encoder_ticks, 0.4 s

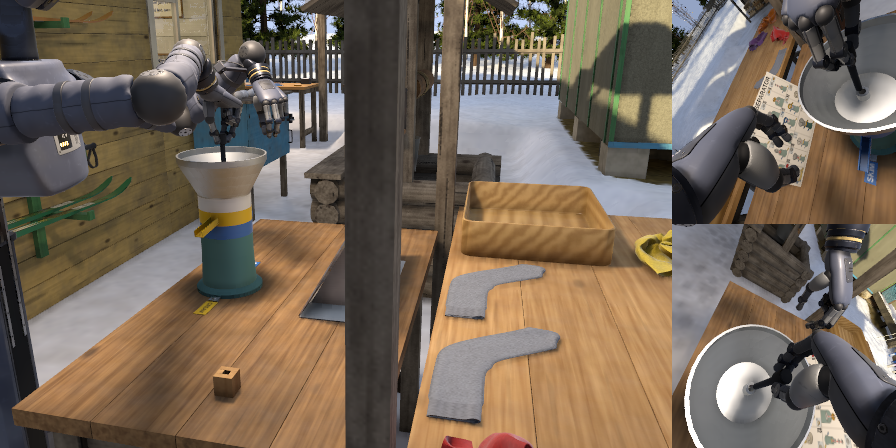R joints 95 9 -78 103 75 -71 39, 436 142 391, 0 1 -100, 54 84 1, 14, tips 15 32 124, 24 60 125, 7 62 125, -10 43 56, -22 42 51. L joints 59 50 -27 95 88 -95 -30, 540 281 385, 5 3 -100, -45 89 0, 34, tips 15 -22 124, 23 -72 126, 6 -71 125, -10 -40 66, -21 -40 59. Torso joints 730. Base. Camera 669 -1314 614, 3 96 -29, 100 -3 -1
3130,2155,1158,3219,2900,1236,2497,14,15,32,124,24,60,125,7,62,125,-10,43,56,-22,42,51,2724,2618,1744,3132,3054,963,1709,34,15,-22,124,23,-72,126,6,-71,125,-10,-40,66,-21,-40,59,730,0,0,2048

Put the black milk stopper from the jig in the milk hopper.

3118,2156,1148,3231,2884,1242,2507,0,17,48,120,22,51,122,7,55,122,-10,43,55,-21,42,51,2724,2618,1744,3132,3054,963,1709,34,15,-22,124,23,-72,126,6,-71,125,-10,-40,65,-21,-40,59,730,0,0,2048
